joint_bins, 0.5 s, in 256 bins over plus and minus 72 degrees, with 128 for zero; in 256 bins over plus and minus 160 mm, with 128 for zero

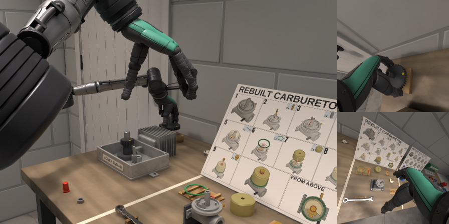R joints 151 34 -84 100 -83 98 -113, 483 -56 308, 0 0 -100, 100 0 0, 96, tips 15 -12 123, 21 106 124, 4 106 125, -13 107 122, -28 104 102. L joints 116 63 -89 71 59 -80 62, 656 528 66, 1 -1 -100, -59 -81 0, 80, tips 15 1 125, 24 -93 126, 6 -93 126, -10 -40 66, -22 -39 59. Torso joints 113. Base. Camera 362 -631 419, 23 94 -24, 97 -24 1

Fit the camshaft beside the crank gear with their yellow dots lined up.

128 128 128 128 128 128 128 255 128 128 128 128 128 128 128 128 128 128 128 128 128 128 128 131 127 130 127 128 124 126 163 128 107 125 127 141 128 128 139 126 128 128 125 128 128 125 128 128 128 128
